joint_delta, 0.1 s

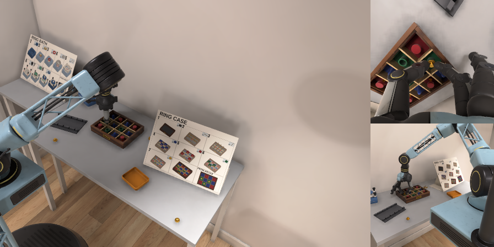R joints 34 57 56 108 -61 49 7, 699 79 856, 3 4 -100, 69 72 5, 10, tips 0 -19 175, 30 95 176, 0 14 178, -30 95 176. Torso joints 507. Camera -209 -905 1987, 67 35 -65, 54 -83 11

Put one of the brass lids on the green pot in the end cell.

R501497502500503502498502t500498500i500500501m500500499r500500500
